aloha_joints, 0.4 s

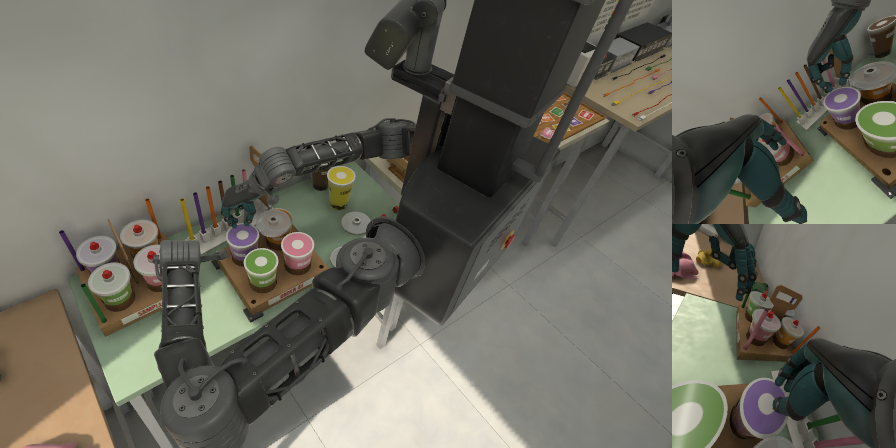R joints 62 7 -76 88 39 -68 38, 516 150 194, 0 0 -100, 77 64 0, 16, tips 15 32 124, 24 62 126, 6 63 125, -10 40 66. L joints 87 93 -101 125 70 -42 20, 451 364 223, 0 0 -100, -94 34 0, 89, tips 14 5 124, 24 -98 126, 6 -99 125, -10 -40 66. Torso joints 449. Base. Camera -206 662 1151, 41 -53 -74, -75 -66 6
[1.515, 1.620, -1.771, 2.182, 1.214, -0.740, 0.341, 0.93, 0.014, 0.005, 0.124, 0.024, -0.098, 0.126, 0.006, -0.099, 0.125, -0.010, -0.040, 0.066, 1.075, 0.129, -1.325, 1.540, 0.681, -1.190, 0.671, 0.16, 0.015, 0.032, 0.124, 0.024, 0.062, 0.126, 0.006, 0.063, 0.125, -0.010, 0.040, 0.066, 0.449, 0.000, 0.000, 0.000]

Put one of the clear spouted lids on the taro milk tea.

[1.515, 1.620, -1.771, 2.182, 1.214, -0.740, 0.341, 0.92, 0.015, 0.005, 0.124, 0.024, -0.098, 0.126, 0.006, -0.099, 0.125, -0.010, -0.041, 0.065, 1.040, 0.295, -1.303, 1.749, 0.685, -1.229, 0.686, 0.45, 0.015, 0.018, 0.124, 0.024, 0.076, 0.126, 0.006, 0.076, 0.125, -0.010, 0.041, 0.066, 0.449, 0.000, 0.000, 0.000]
